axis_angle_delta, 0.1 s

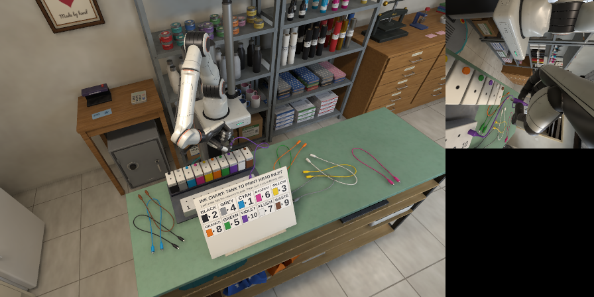R 441 -44 1063, 41 68 -61, -86 51 -1, 0, tips 24 52 154, 26 80 156, 9 64 89, -14 61 80, -31 59 72. Base. Camera 1248 -348 1960, -66 20 -73, 36 93 -7

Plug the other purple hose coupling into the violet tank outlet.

position: -0.1 -0.1 -0.4; rotation: -0.96 0.27 -0.07 0.7; thumb: 0.3 2.3 -1.2; index: 0.5 -2.1 -1.3; middle: 0.0 -0.1 0.1; ring: 0.0 0.0 0.0; little: 0.1 0.0 0.0
base: 0.0 0.0 0.0
